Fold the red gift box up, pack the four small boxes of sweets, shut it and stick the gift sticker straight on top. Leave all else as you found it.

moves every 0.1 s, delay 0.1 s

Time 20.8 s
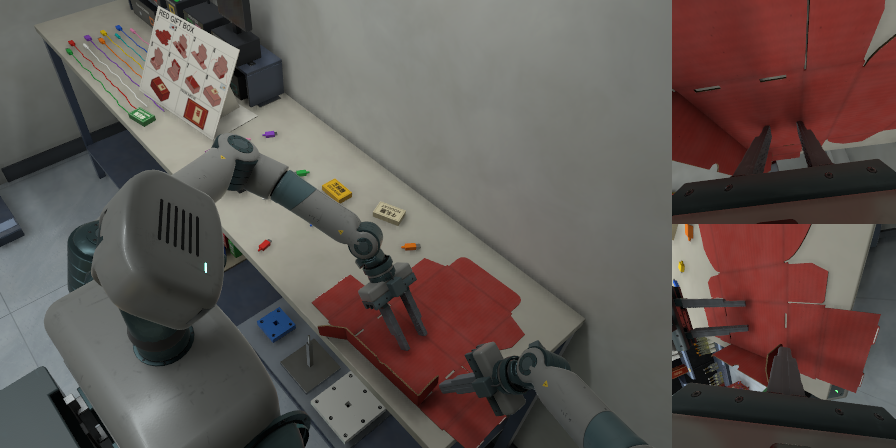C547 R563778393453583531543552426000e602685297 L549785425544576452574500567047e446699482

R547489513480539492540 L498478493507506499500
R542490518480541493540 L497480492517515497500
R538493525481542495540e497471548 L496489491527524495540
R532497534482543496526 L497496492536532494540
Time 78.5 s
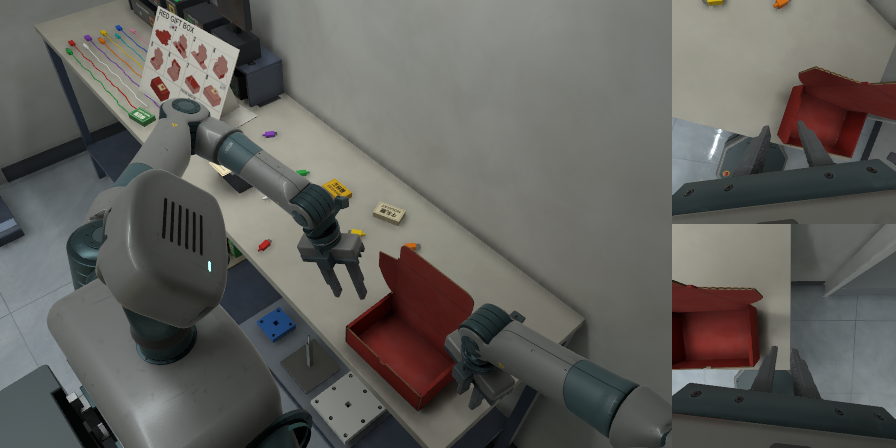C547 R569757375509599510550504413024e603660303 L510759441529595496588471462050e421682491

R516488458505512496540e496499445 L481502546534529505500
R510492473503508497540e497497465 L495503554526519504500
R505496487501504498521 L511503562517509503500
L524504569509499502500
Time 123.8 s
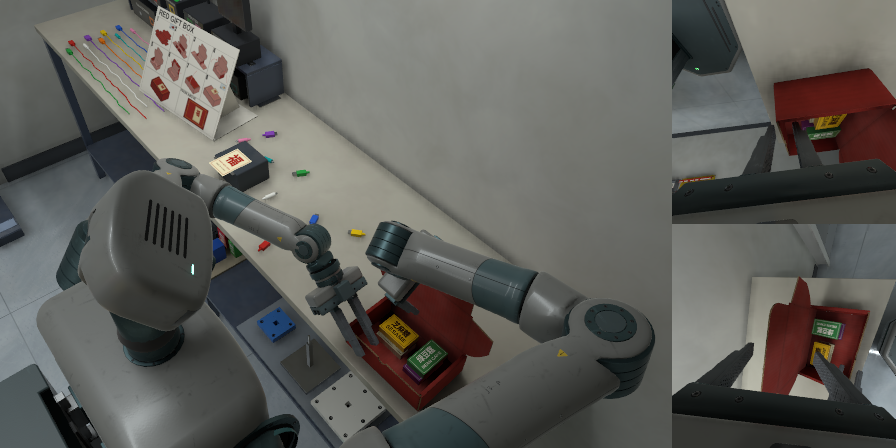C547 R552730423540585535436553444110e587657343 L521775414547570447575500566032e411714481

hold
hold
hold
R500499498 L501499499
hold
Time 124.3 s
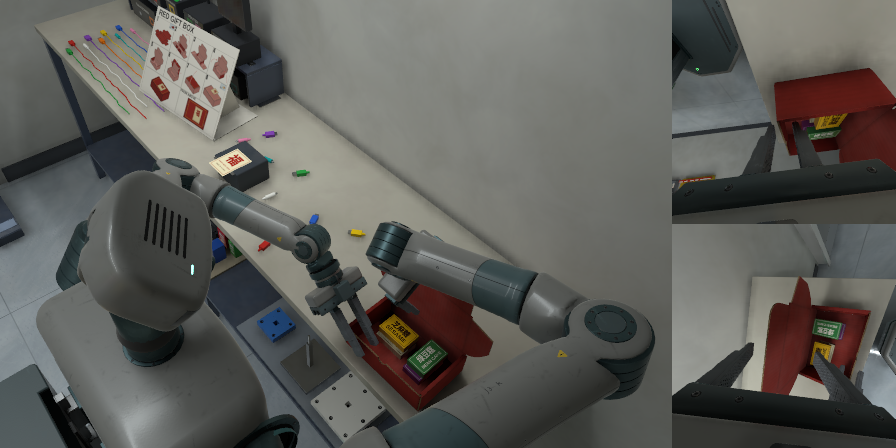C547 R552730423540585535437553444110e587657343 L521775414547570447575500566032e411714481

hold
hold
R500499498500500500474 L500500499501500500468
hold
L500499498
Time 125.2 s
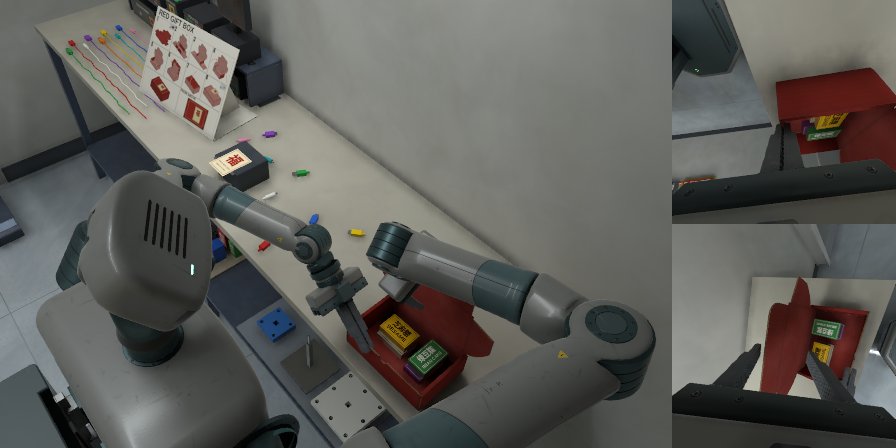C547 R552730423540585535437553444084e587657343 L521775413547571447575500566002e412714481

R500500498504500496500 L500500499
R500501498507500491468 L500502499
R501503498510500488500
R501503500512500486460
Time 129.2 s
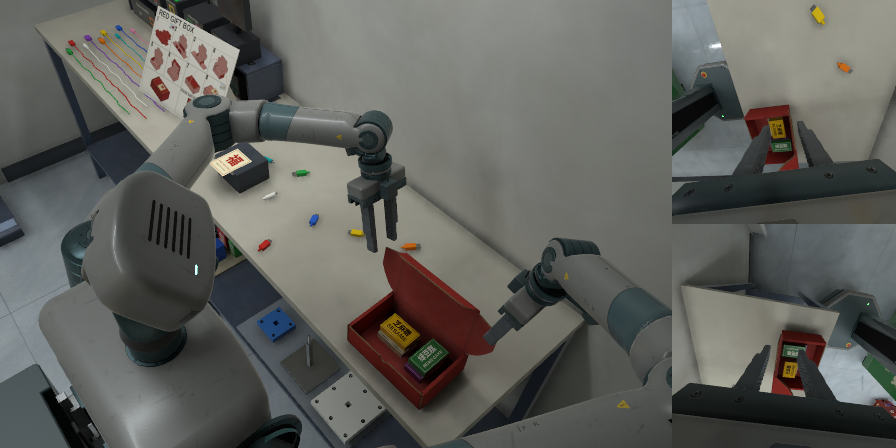C547 R582737401480597514425494434049e593636311 L530739459511596476575508566049e436678489

R493535504e502526519 L504531493502500501500
R492528503e501519513 L501526494
Re500510509 L501515496
R499507500501500500460 L501506498500500500460
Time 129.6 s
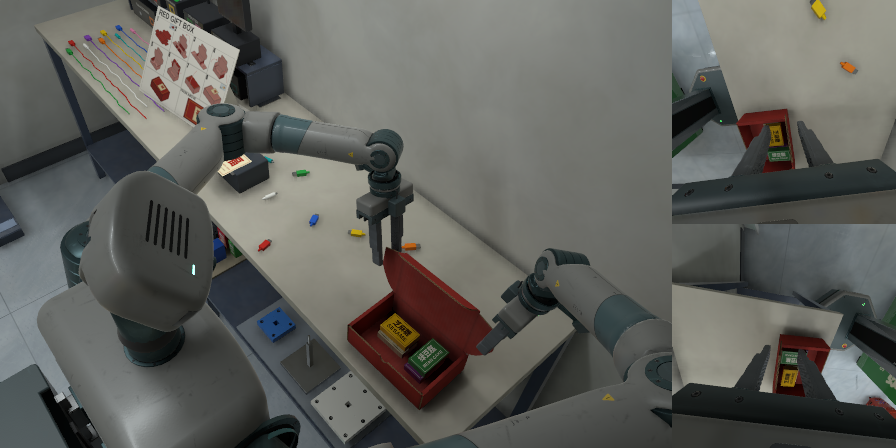C547 R581748402478597511426491434049e595646317 L532748457509597478575508566049e442682487

R500501500501500500460 L500501499500500500460
R499500499500500500464 L499499499500500500461
hold
hold
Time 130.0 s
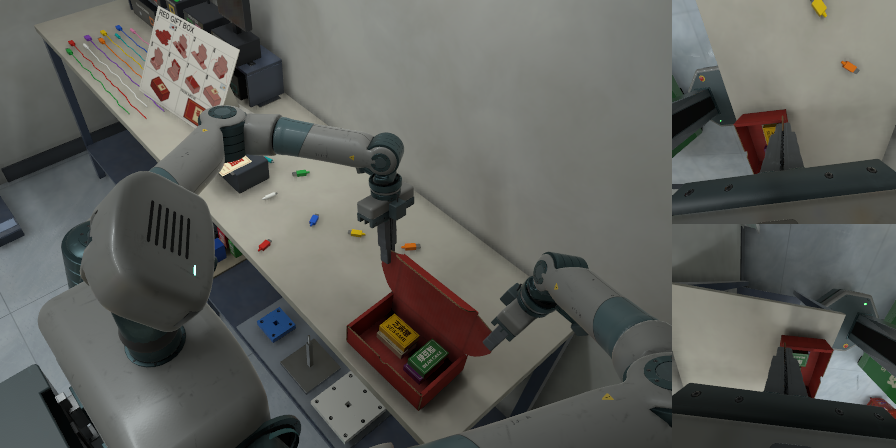C547 R581750403478597511426491434002e595646318 L533749457509597478575509566002e443683487

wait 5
R498499499 L499498499
hold
hold
L499498499
hold
hold
R495498497500512498500 L496498496501488499500
R491498496500524497500e500493493 L493498494502476499500
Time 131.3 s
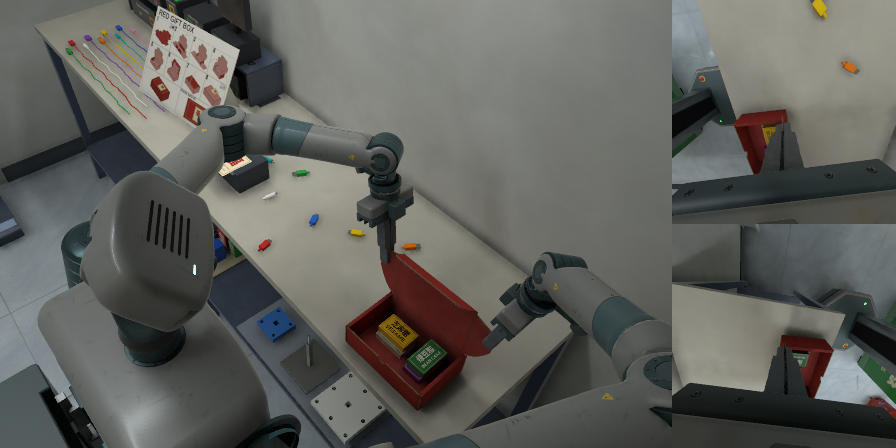C547 R581750403478597511426491434002e595646318 L532749457508597478575509566002e442683487

R488497495500536495500e499488493 L492498490503464499500
R487498496499542496500e496483500 L493498488503459499500
R488498499499544496500 L498498487503456499500
R489498502499545497500 L501498488503455499500
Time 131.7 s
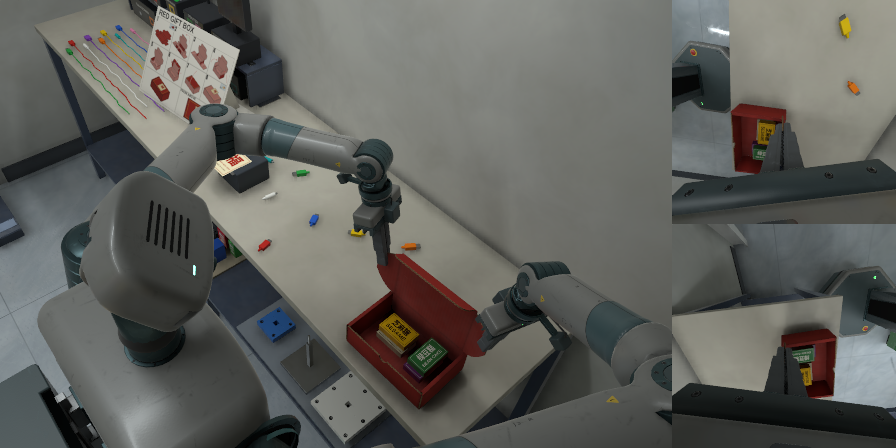C547 R577749401488598518407495464002e594642315 L530749455516598486547505588002e438683488

R490499504500544497500e488479523 L505499488503456499500
R490500506501543496500e495497518 L507500489503457498500
R491501508502542496500e502520514 L509500489503457497500
R493501512503543496500e504529515 L513501490503456495500
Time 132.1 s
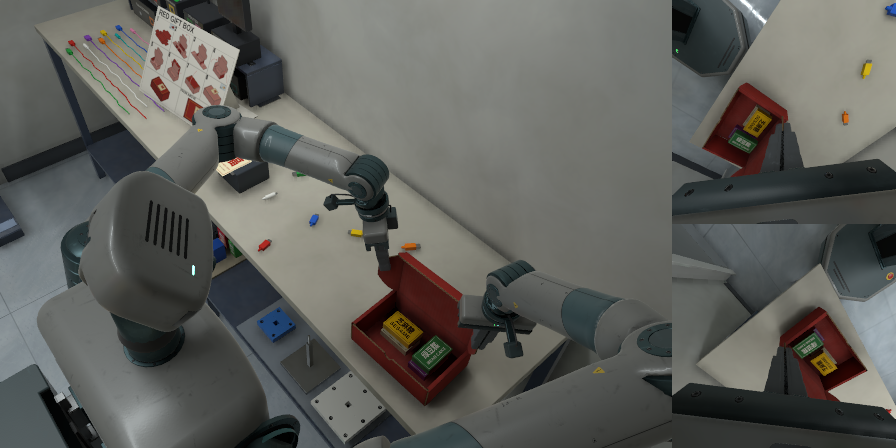C547 R574749403504598521403499522002e591636322 L531749451521598502489501599002e442684486

R496501514505543496500 L516501490503457494500
R498502516506541496500 L517502493504460493500
R498503515508535494500 L516503495505465491500
R499504513511527492500 L513505497506473488500
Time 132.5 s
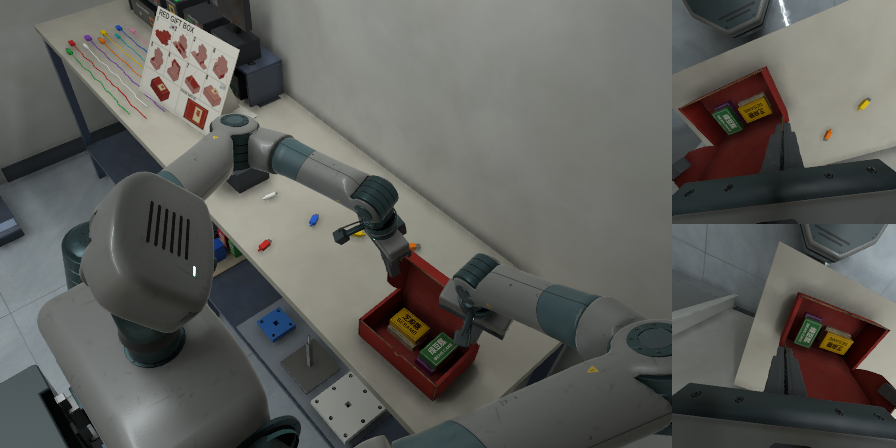C547 R572750407517596521422501562002e591642327 L536750448522596515447499585002e450687484

R500507508513519489500 L509507498509481485500
R500509503514510486500e499518513 L505510498512490483500
R500511500515504484500e499524513 L502512498514496482500
R499513498515501482500e501532511 L500514499515499481500
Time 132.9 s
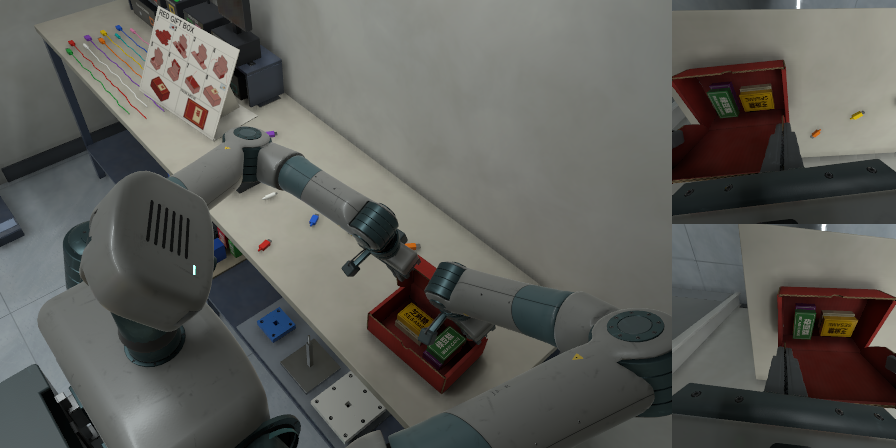C547 R573753411537588530441498581002e590649334 L540753447533588533427502568002e453695480

R499514498515500482500e499538514 L499515499516500482500
R499515498514500483500e498541514 L498515499516501483500e494522495
R499512498512499485500e497536513 L499513496513502486500e507498498
R499509498509499489500e497529510 L499511496510502489500e526462501
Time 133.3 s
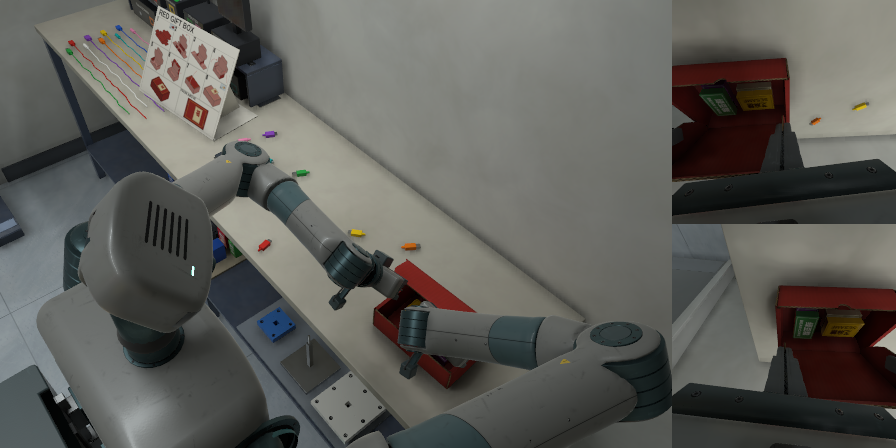C547 R573758410552574543440495580002e590659337 L540757447549574547427504569002e451701479

R498507498506499491500 L499509495507502492500e545433498
R498505498504499493510 L499506498506502495500e556419490
R499504498 L498504501504502497500e545438486
R500502497 L498502503502501499500e525463491
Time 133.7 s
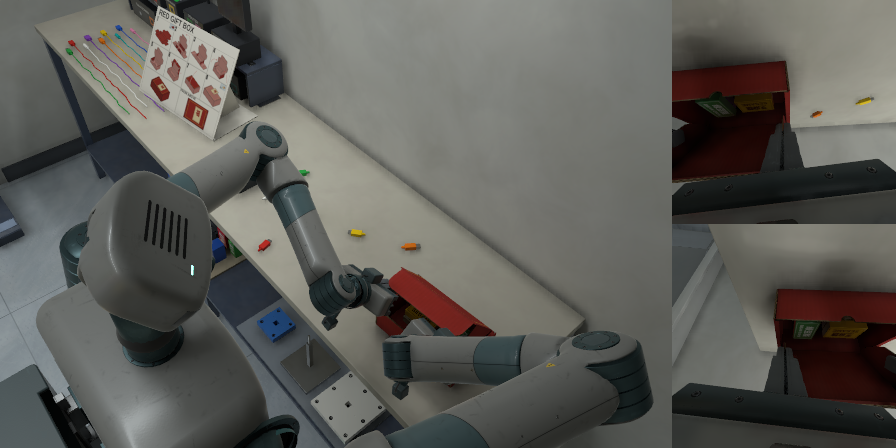C547 R572761410560562551439495579011e589668340 L540760446558561554429505570002e464685478

R497503494499499500500
R490505490498499502500e503507493
R484509486496499505500e505516486
R481510483494500507500e506515485
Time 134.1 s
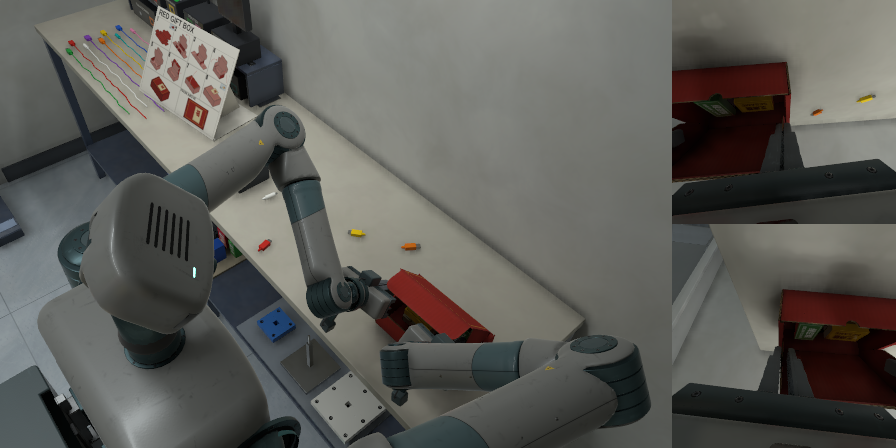C547 R571763407560562551438496578012e590671338 L539761447559559554430505571002e470675475

R484508482494500508500e505506487
R489504483494500508500e506497486
R500500479494499507500e511498470
R511497473494499507500e516497453
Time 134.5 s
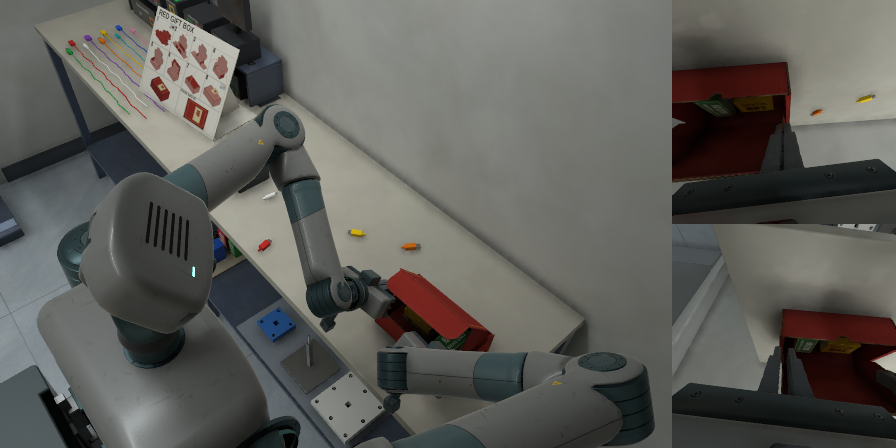C547 R566765402554571546438496578012e592673332 L539761447559559554430505571002e470675475

R517487473490491502500e516488448
R518474480484481496500e513478453
R513463492477471495500e507453468
R507458501473466500540e499430482
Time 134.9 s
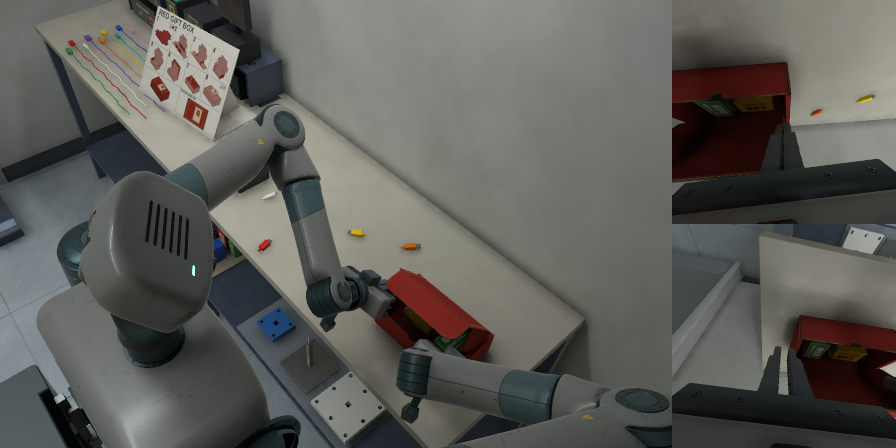C547 R571762394548576543431503572012e596669319 L539761447559560554430505571002e470675475

R503456508471466505540
R501457510472468508531
R499461512474470509500
R496468515477470510500
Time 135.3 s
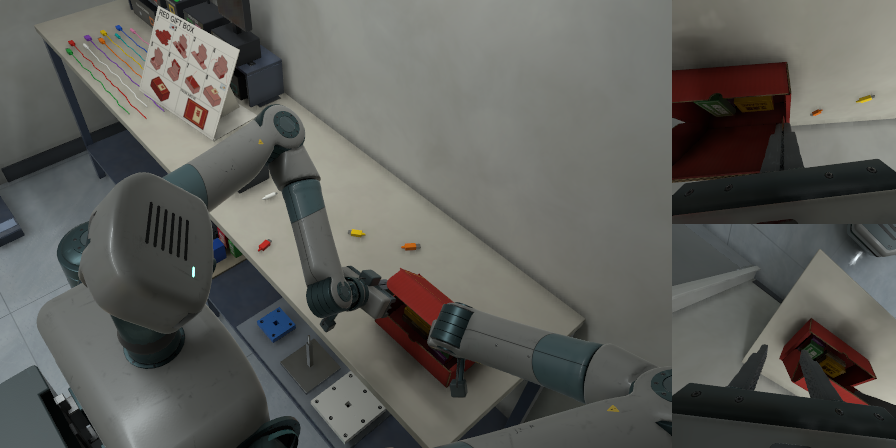C547 R574748395531590531409519536060e595644315 L539761447559560554430505571002e470675475

R494475519479470511500e488479522
R489484526481468514500e499516523
R485492531483467517500e503540531
R483498534484465520523e500549542
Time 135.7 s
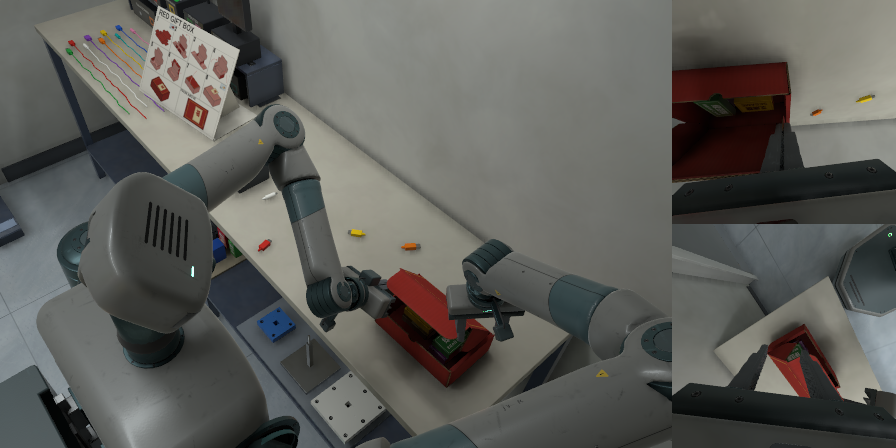C547 R572738402511598514401512497060e590633321 L539761447559560554430504571002e470675475

R482500538484462521500e489544558
R480501539484462521500
R479503537485465520500
R479507530488473518500
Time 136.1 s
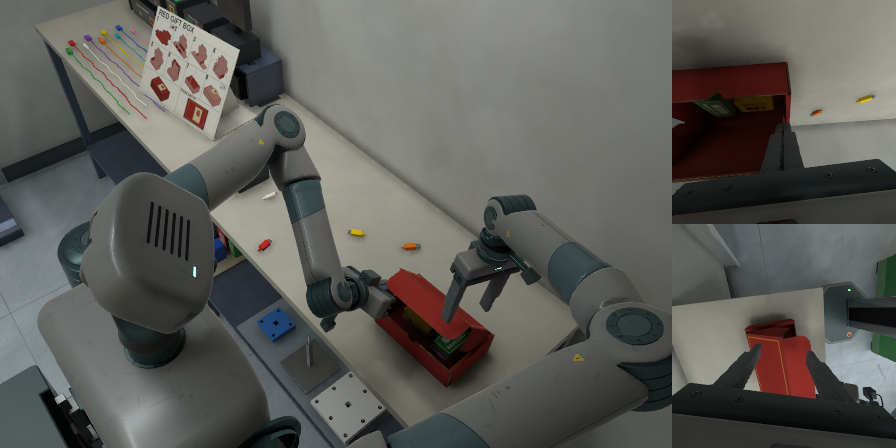C547 R566738417483598489415480451083e585652345 L539761447559560554430505571002e470675475

R480514521490483515500
R481519513492492511500
R482522509493497509500
R485518506495500506500
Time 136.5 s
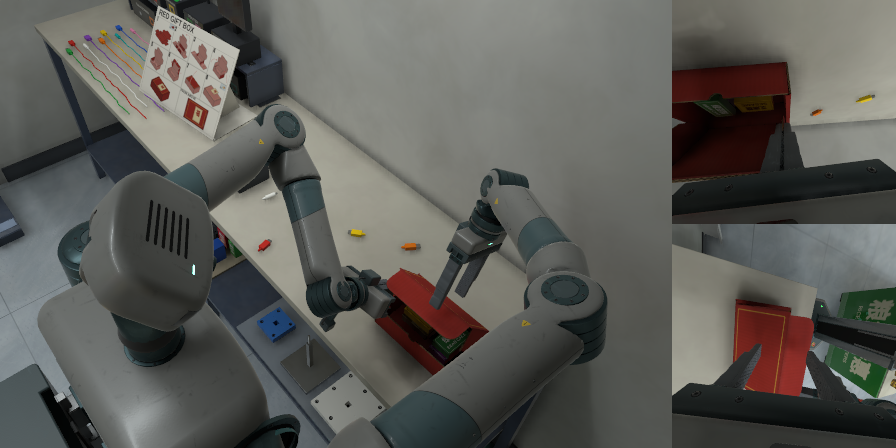C547 R560742424470592474431460440083e578661358 L539761447559560554430504571002e470675475

R490511502497500503500
R496504500 L499499500500499500510
L498499501
L495501499499500501500e498499501
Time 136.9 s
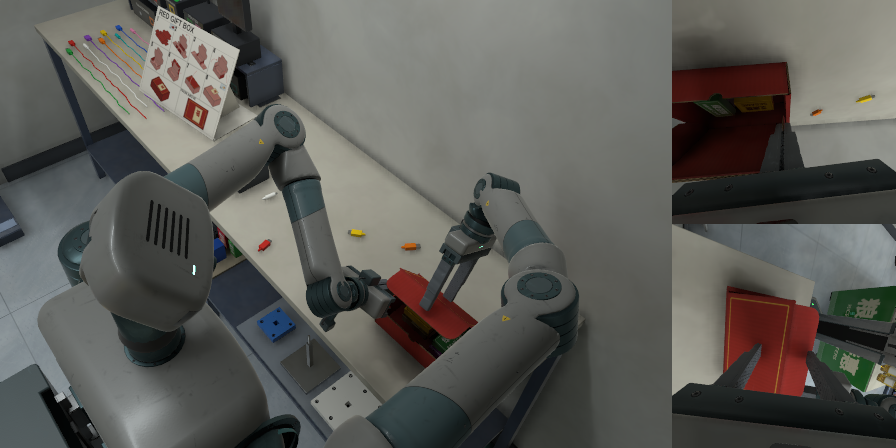C547 R556747426465588469434453441083e574667363 L539761447559560554430504571012e470675475

L490504493498500502500e499499501
L485508488496500504500e498500502
L481510483494500506500e497500503
L483509486491503506500
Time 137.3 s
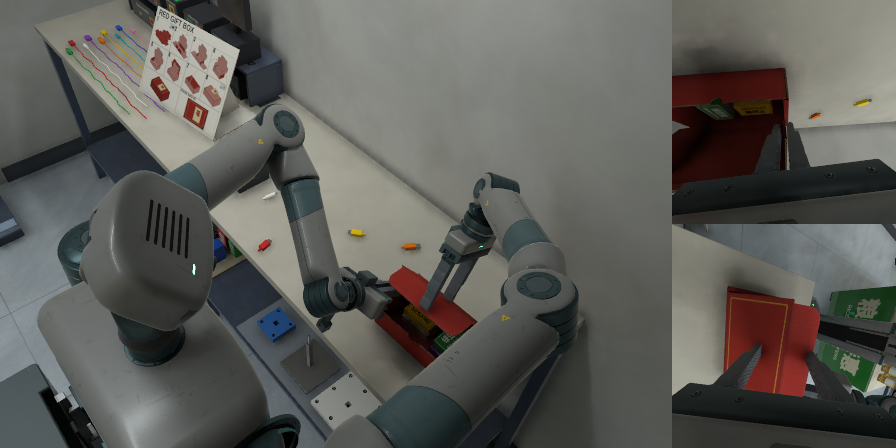C547 R556747426465589469434454441083e574667364 L537762446558562553430505571012e470675475

L489506493488507503500
L494503500485510499500e445501528
L496501503484512497500e416529533
L498502505487510497500e417543526
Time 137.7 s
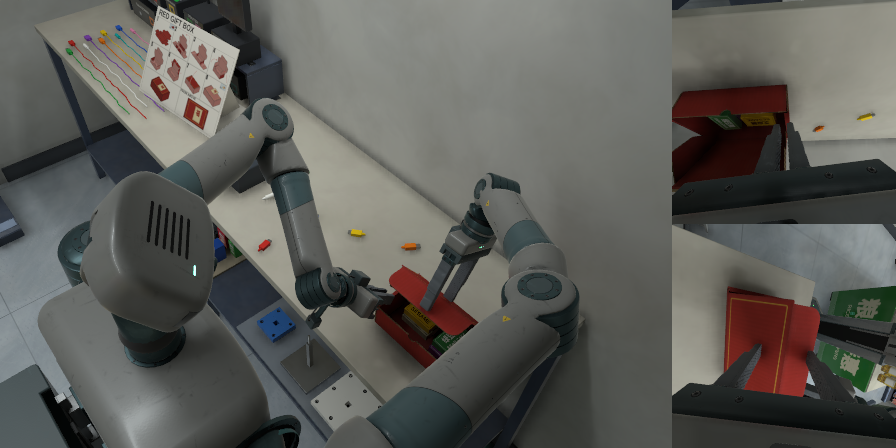C547 R556747426465589469434454441083e574667363 L532765443559571538435513575012e454677483

L501505507493506498488e442539514
L504507503498503498500e464542502
L505509500e469554494
L504509497500501500500e464570487
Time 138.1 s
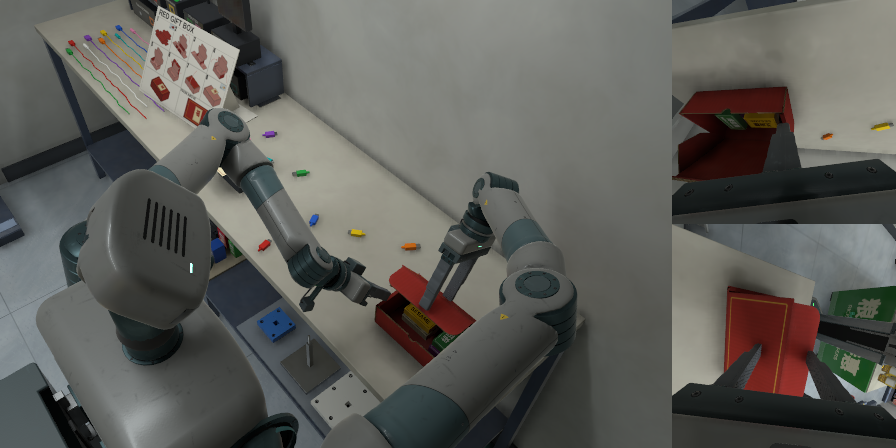C547 R556747426466589469434454441083e574667363 L532767445562573527441521578000e440688486

L500509500e460576480
L498508503e467560481
Le481536486
L498508503500499501500
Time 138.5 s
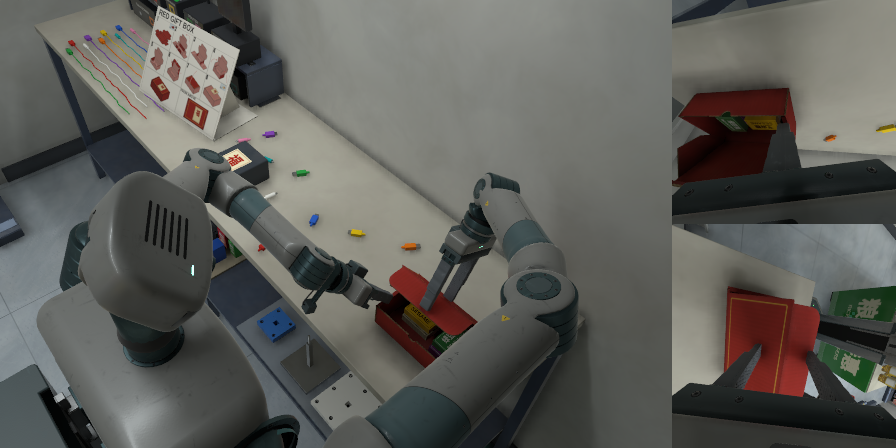C547 R556747426466589469433454441083e574667363 L534769444563573527442522579000e427711481

L498507502
hold
hold
hold
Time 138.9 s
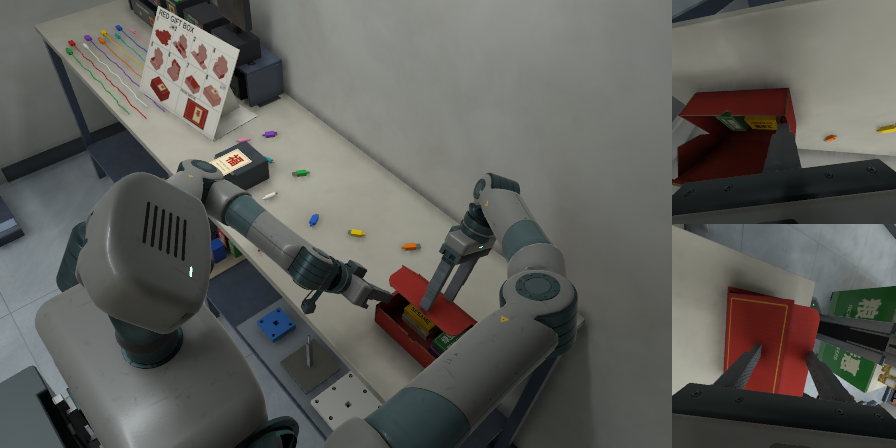C547 R556747426466589469434454441083e573667364 L533769444564572526442522578000e425714480

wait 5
L498510502501499504500
L498513502501499507500
hold
hold
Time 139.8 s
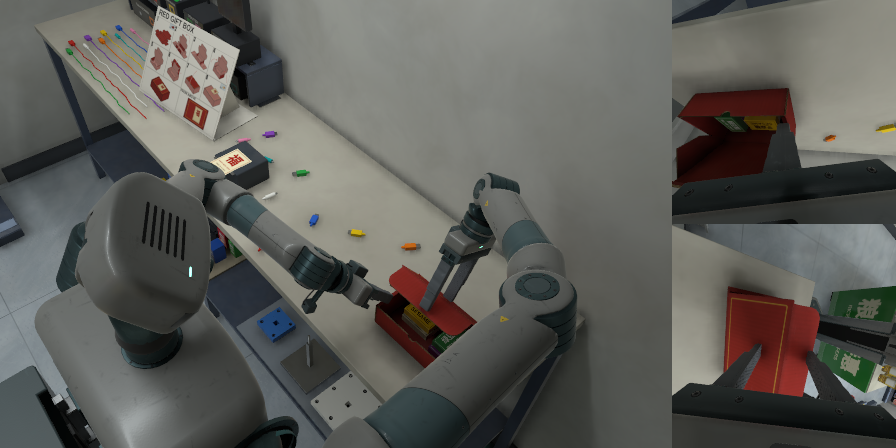C547 R556747425466589469434454441083e573667364 L534769444562574527441520579000e427714480

hold
hold
R499503499504501495500
R498507498509502489495
R498509497513501485500
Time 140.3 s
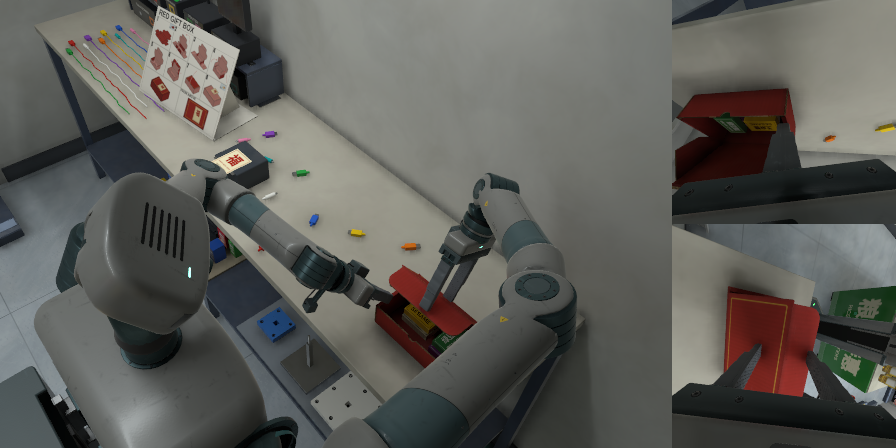C547 R556748425468590471432457441083e576665361 L534769444561574527441520579000e427714480

R499509498515501484492
R501509500515500483500
R502509501515500483492
R503508502515500484500e506480488
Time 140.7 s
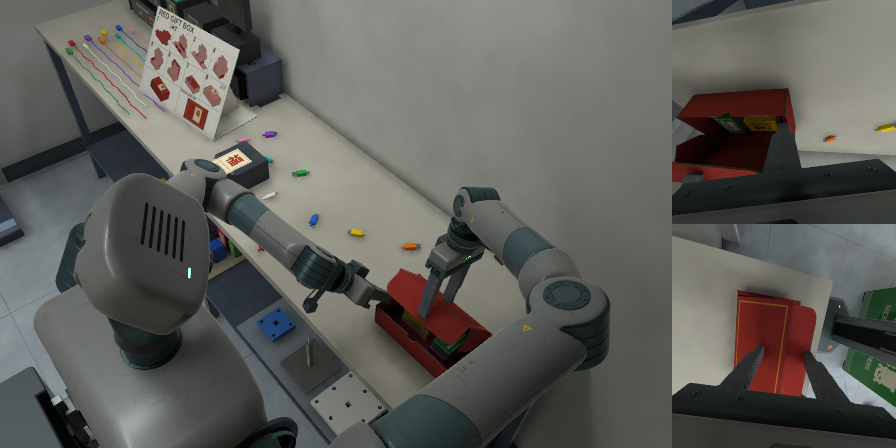C547 R556751425487599488425483436065e581657353 L534769444561574527441520579000e427714480

R503507503514500485490e503482492
R504506504512500486500e500483496
R504505504510500488490
R504504504508499491500
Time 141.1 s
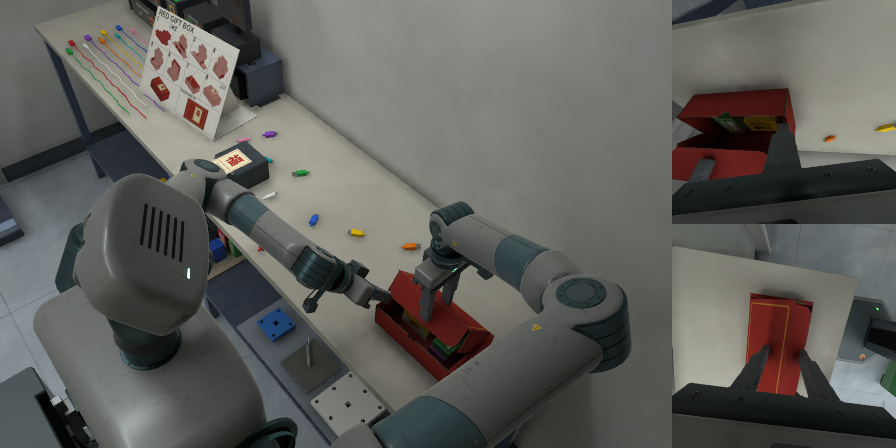C547 R557753425504600503424505435055e582652351 L534769444561574527441520579000e427714480

R504503503505500494490 L497512502
R503503503503500496500 L496504502
R501504501503500496495 L493496502500500504500
R499508499504500495500 L483489505496501506500
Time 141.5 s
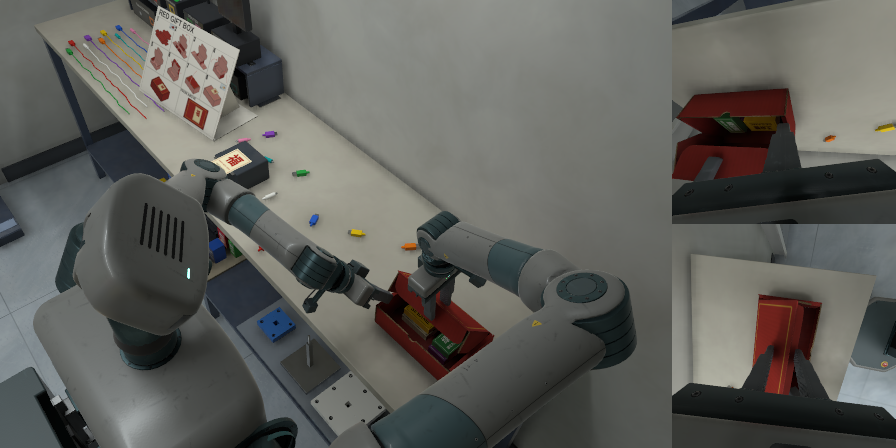C547 R558754426512599511425516436037e582649350 L534769444561574527441520579000e427714480

R496511496505500493500 L470484507492502509530e479469516
R493512493507500490500 L458480502488503511500e471462518
R492514493509500488497 L448482495487504514500e468461517
R492515493510500488500 L440483490486505517500
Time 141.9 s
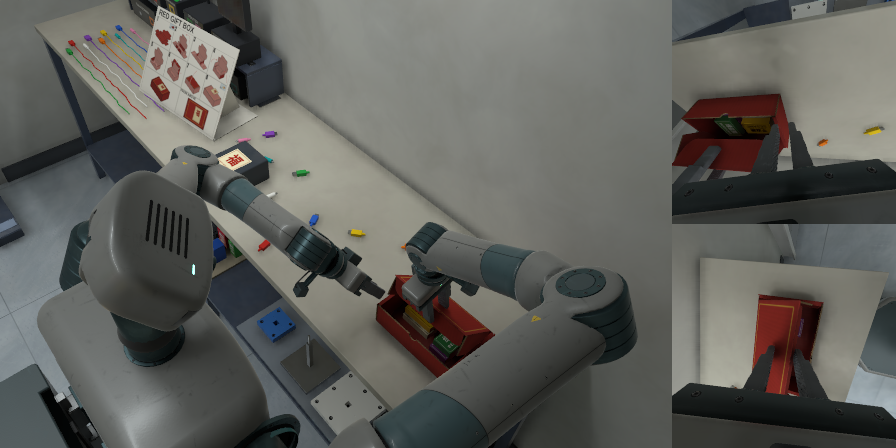C547 R557757426520596517427527437035e581649351 L525765447554581520441520578030e421705484

R493516493509500490496 L435482487486507519500
R493515493507500493508 L432481487486507519500
R493515493503500497510 L434482486486507519500
R493511492496500504500e499504502 L443485488487506516500e470473502
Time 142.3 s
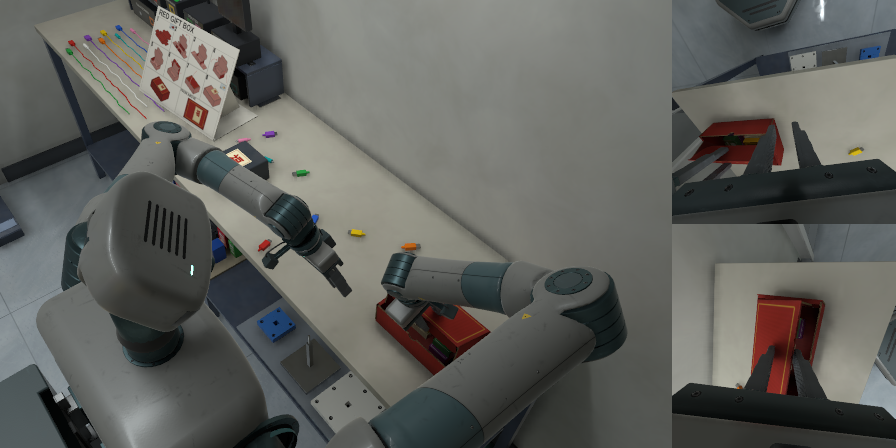C547 R554762424533590529432544442044e580654354 L501758443535594500442521579030e404691489

R494507492490500511504e500497499 L456488490490504513500e477478502
R493502491486500516500 L474492493494503508500e488487501
R492500491485500518512
R492498492486500517500
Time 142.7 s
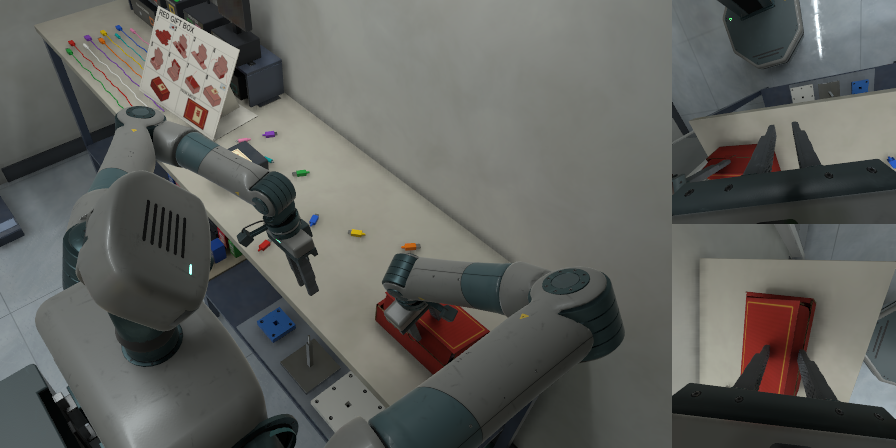C547 R552764422525595521428532438050e580653353 L487754440523597489443522579030e398685489

R492497493487500516512
R492501494489500514500 L499500499
R494505495491500511500
R495511495494500507500
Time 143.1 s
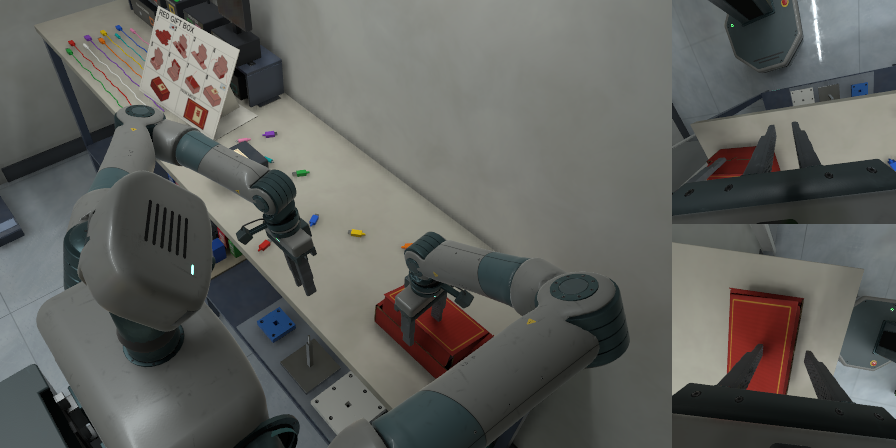C547 R550764420506600505424508435076e581654352 L487754440521597488444522580030e398685489

R496515496
R497516496
R498516497
R499513498
